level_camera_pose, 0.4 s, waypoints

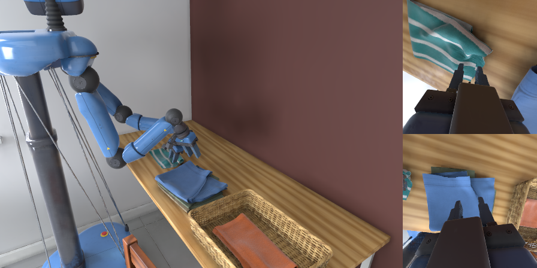R -36 603 1166, 37 91 21, 78 -18 -60, 39. L -165 755 1408, -23 94 26, 54 35 -77, 30. Base. Camera 805, 0 39 92, 100 0 0
R491651541537591521578482440039 L459689602477594526554535423030 B500500500

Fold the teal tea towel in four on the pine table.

R491651542537591520579480442039 L459688602479594526554533423030
